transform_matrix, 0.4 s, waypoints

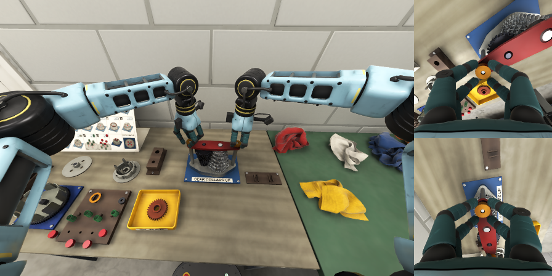R 491 -133 185, 0 0 -100, -97 22 0, 15, tips 18 -16 131, 19 16 131, -19 15 131, -19 -15 131. L 506 49 185, 0 0 -100, -59 -81 -1, 15, tips 19 16 131, 19 -16 131, -19 -16 131, -19 16 131. Base. Head -2 45. Camera 136 -4 562, 71 -3 -70, -4 -100 0
right matrix: -0.223 -0.975 -0.002 0.491 -0.975 0.223 0.001 -0.133 0.000 0.002 -1.000 0.185; gripper: 0.015; thumb: 0.018 -0.016 0.131; index: 0.019 0.016 0.131; middle: -0.019 0.015 0.131; ring: -0.019 -0.015 0.131
left matrix: 0.810 -0.587 0.005 0.506 -0.587 -0.809 0.004 0.049 0.001 -0.006 -1.000 0.185; gripper: 0.015; thumb: 0.019 0.016 0.131; index: 0.019 -0.016 0.131; middle: -0.019 -0.016 0.131; ring: -0.019 0.016 0.131
base: 0.000 0.000 0.000
head: -0.038 0.778

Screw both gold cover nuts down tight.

right matrix: 0.713 -0.701 -0.003 0.491 -0.701 -0.713 0.001 -0.133 -0.003 0.001 -1.000 0.180
left matrix: 0.923 0.385 0.001 0.507 0.385 -0.923 -0.001 0.048 0.001 0.001 -1.000 0.180; thumb: 0.018 0.016 0.131
